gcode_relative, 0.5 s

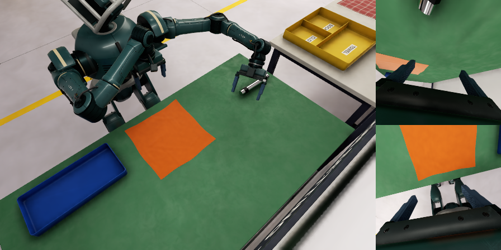R 285 44 1067, 0 0 -100, 0 -100 0, 110. L 530 378 963, 30 -59 -75, 93 34 10, 110. Base. Camera 944 -257 1755, -46 33 -82, 61 79 -2

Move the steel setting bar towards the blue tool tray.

T2 G91 G1 X-29.1 Y87.5 Z-27.3 A24.1 B8.0 C-9.0 S110.0
